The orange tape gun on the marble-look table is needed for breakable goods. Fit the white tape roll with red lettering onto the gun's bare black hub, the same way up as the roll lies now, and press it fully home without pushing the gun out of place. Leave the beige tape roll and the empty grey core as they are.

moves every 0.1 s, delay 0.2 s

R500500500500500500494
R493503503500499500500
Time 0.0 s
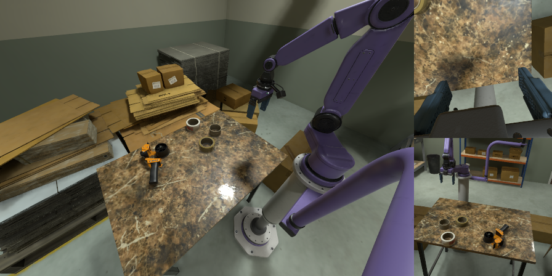C546 R559602391500600500578500562094e602506356

R483508509500497501485
R473512515501494501500
R465516519501491502491
R460518521501489502500
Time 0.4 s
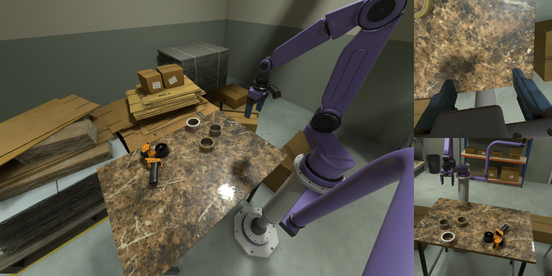C546 R554605394499600500576501565079e598507359

R458519522502488503491
R458519522502487503500
R459519522502486503490
R459519522502486503500
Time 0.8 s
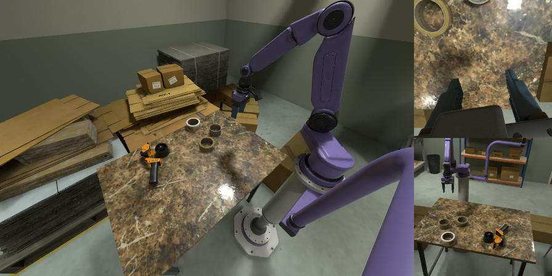C546 R536613403496600501564501577061e582512369

R458520521502486503491
R459520521502486503500
R460521521502485504495
R460522521502485504500
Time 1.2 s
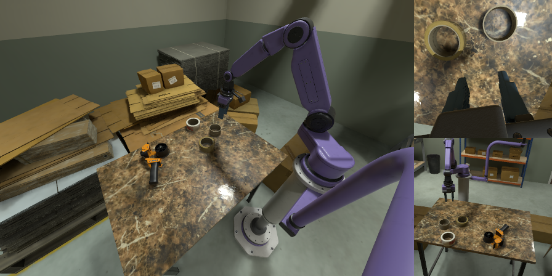C546 R518622412492600502546502589042e566521378

R460523521502486503500
R460524521502487503500
R461525520501488503500
R463527519501489503500
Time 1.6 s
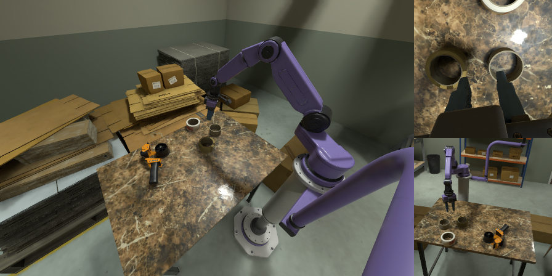C546 R501632421487599502526501597037e553533386

R465529518502490503500
R470528516502493502500
R477524513501496501500
R486516508
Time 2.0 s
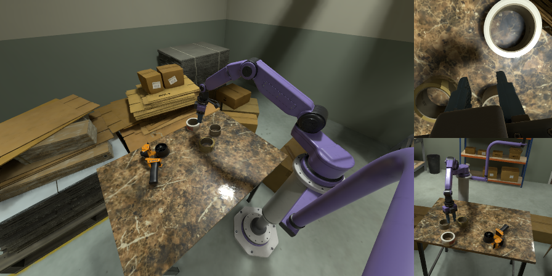C546 R485644429483599501510501599037e541551392

R494507503
hold
hold
R498500501500500501500
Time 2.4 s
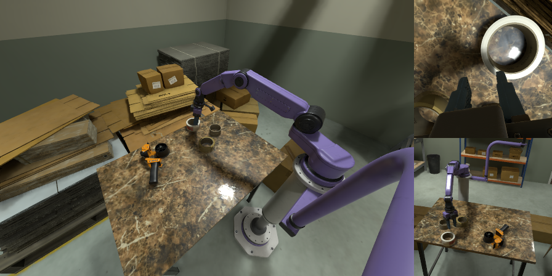C546 R480650432483599501508500600037e536561394

R487506505500500504500e499515502
R478514508501500507500
R481520506501500507500
R489523503501500505500
R495520502500501503500
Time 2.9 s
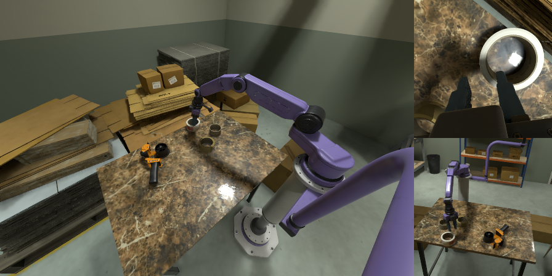C546 R475653434477597502508500600037e535567395

R498514501
R500506501
R501502500
hold
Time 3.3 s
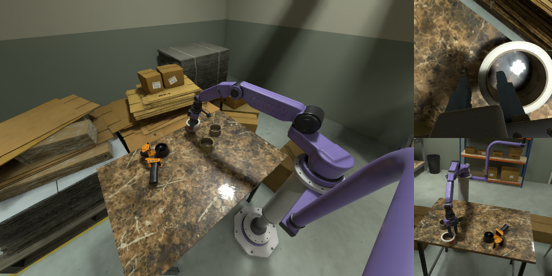C546 R472661435473596502509500600037e534575396

R500500500500500500463
hold
hold
hold
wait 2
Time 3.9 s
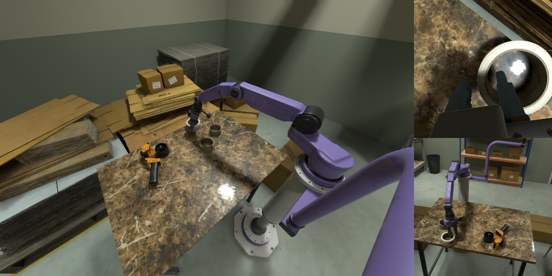C546 R472662435473596502509500600025e534575396

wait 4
R499485499
R498469497
R494458492501501500500
R489457485500502500500
